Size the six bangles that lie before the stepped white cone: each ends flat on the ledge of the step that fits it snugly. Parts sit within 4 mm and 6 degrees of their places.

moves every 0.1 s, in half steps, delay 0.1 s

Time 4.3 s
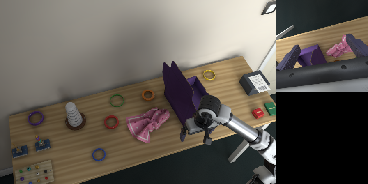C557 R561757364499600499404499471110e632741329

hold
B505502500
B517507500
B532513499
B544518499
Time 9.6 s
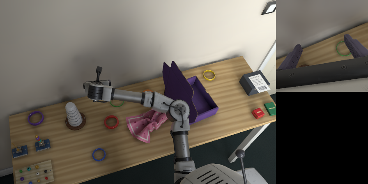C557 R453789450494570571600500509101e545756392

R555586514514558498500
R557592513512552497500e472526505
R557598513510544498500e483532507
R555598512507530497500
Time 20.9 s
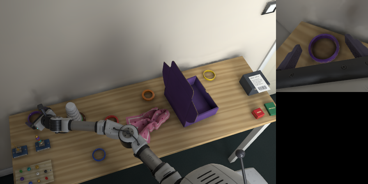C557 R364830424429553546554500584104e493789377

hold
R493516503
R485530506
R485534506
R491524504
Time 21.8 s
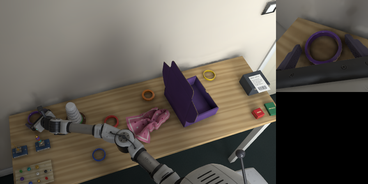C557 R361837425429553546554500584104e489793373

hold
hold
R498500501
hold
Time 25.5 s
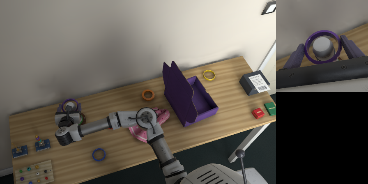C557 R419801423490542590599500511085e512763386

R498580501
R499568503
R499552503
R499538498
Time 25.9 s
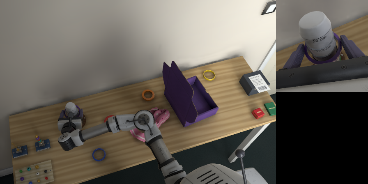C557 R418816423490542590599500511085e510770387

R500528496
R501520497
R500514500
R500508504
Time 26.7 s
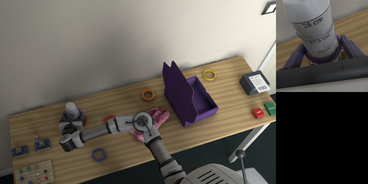C557 R418823424491547588599500511085e509775387

R500526500488500498500
R500534500494500500500
R500534500
R499520503
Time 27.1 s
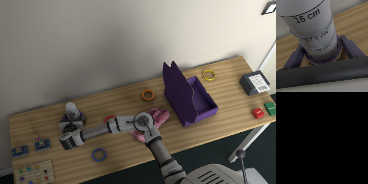C557 R418827423491552585599500511085e510776387

R499512503
R499506503
hold
hold
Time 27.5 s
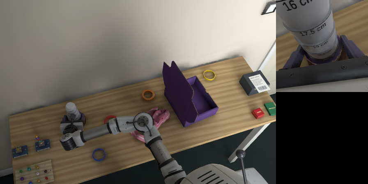C557 R418829423491552585599500511085e510778387

hold
R500500500
hold
hold
hold
R500500500500500500518
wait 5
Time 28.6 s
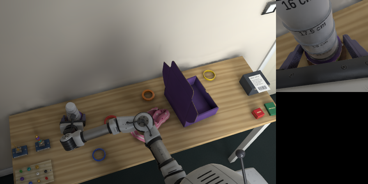C557 R418829423490552585599500511102e510778387

hold
hold
R502488478
R506472456
R512440445
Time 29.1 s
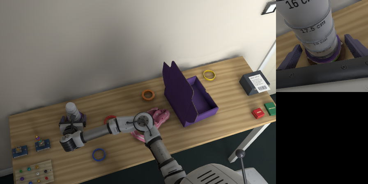C557 R419828420490552585599500511103e510777387

R517416452497500499489
R520398466
R524392479
R528390495
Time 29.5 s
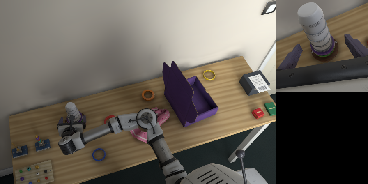C557 R422810412490553584599500512103e512769387

R533390506
R537392515498500501500
R539394521
R544400527497500499500
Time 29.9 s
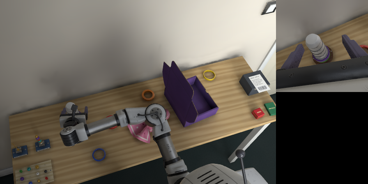C557 R429788413490554584599500512092e520757387

R550404531
R555408540497500499500
R560412545
R566420549497500499500
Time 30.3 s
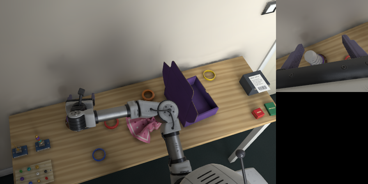C557 R439768420490555583599500512092e531748387

R570428549
R574436554498500501500e560504508
R578440559498500501500e558514510
R584450563496502500500
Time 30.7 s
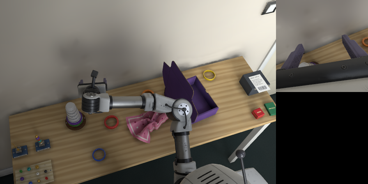C557 R454753431490556582599500512092e544744387

R586454562
R588460561497500499500
R589468563
R591474562498500501500
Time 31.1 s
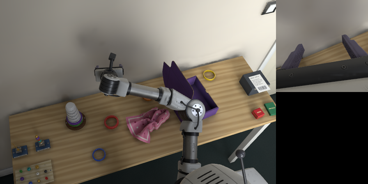C557 R472744444490558581599500512092e557745387

R592478561498500501500
R595484562497500499500
R596490564497500499500
R595494562
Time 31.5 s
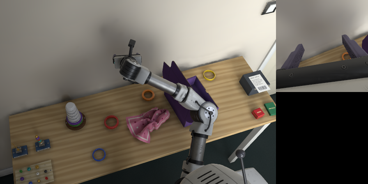C557 R491740457490560580599500512092e570747386

R596498560497500499500e548524495
R598504559
R598508559497500499500
R597514557
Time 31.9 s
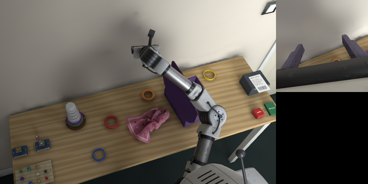C557 R511739469491561579599500512092e581751384

R598516555498500501500
R598522555498500501500
R598528553
R598534548497500499500
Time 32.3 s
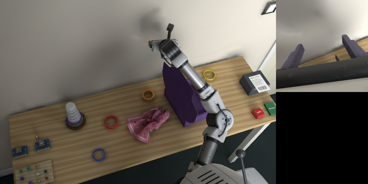C557 R531743480490562578599500512092e589756382

R597538546497500499500
R596544543
R596550538498500501500
R594558535497500499500
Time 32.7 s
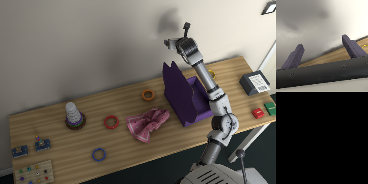C557 R551751490490563577599500513092e596761381

R591562532497500499500
R589566528
R586570525498500501500
R584576519
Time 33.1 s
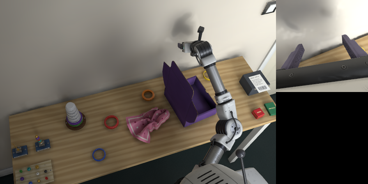C557 R570764496490565576599500513092e602769378

R580580517497500499500
R580584515
R576584512
R575588508498500501500
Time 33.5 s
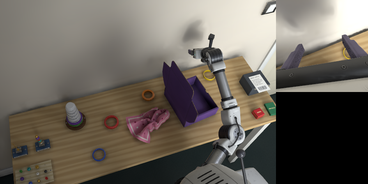C557 R587781499490566575599500513092e607778376

R570590506
R567594505
R564596504499500498500
R562598503
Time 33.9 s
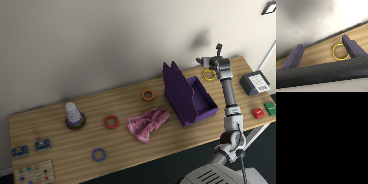C557 R601800501490566574599500513092e611788372

R557598502498500501500
R548600502
R542598502
R529582503
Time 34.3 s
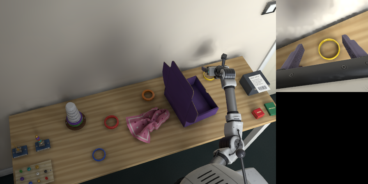C557 R613820501490567574599500513092e612798370

R517560504
R505532502
hold
hold
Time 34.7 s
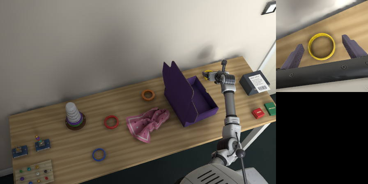C557 R616831502490567574599500513092e611804370

hold
R493512505
R488524512
R489528511
R494522507
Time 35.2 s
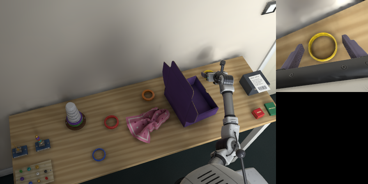C557 R614834503490567574599500513092e610804371

R499514503
R500510500
R500506500
hold
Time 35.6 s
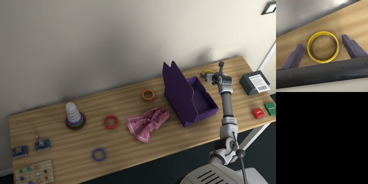C557 R614837503490567574599500513092e609806371

hold
R500500500500500500469
hold
R501500502
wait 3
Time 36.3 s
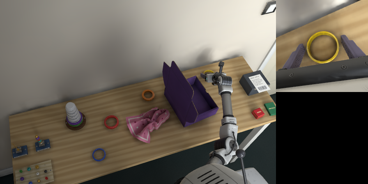C557 R614837504490567574599500513079e609806372

hold
hold
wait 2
R495472498
R490442496
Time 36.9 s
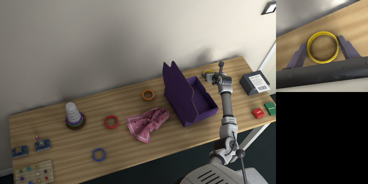C557 R614837504490567574599500513074e609806372

R480414493
R469402489
R460394486
R455394486
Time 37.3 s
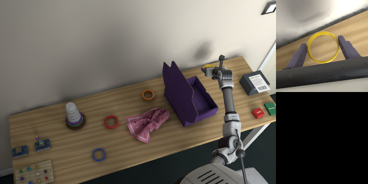C557 R609819502490567574599500513074e611799371

R453396485500500500500
R449398482
R447400481502500499500
R443402482e494456507
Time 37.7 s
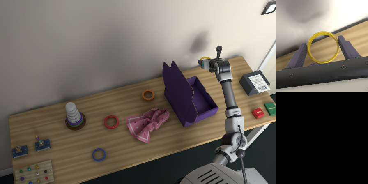C557 R599797498491567574599500513074e613789371

R440404481e489460509
R438404480501500502500e486454512
R438404480503500501500
R435406479
